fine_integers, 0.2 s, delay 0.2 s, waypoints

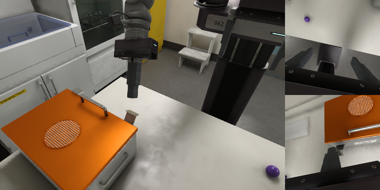R 607 -194 171, 53 28 -80, 16 -96 -24, 0. L 407 26 262, 0 0 -100, 0 -100 0, 110. Camera 882 35 472, -62 -44 -65, -58 82 0
60679,-19391,17116,-27408,-1237,-8298,0,40694,2569,26245,-31400,12,27,11000

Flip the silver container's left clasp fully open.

61143,-19517,16724,-27411,-1161,-8531,0,40642,2517,26295,-31408,11,18,11000
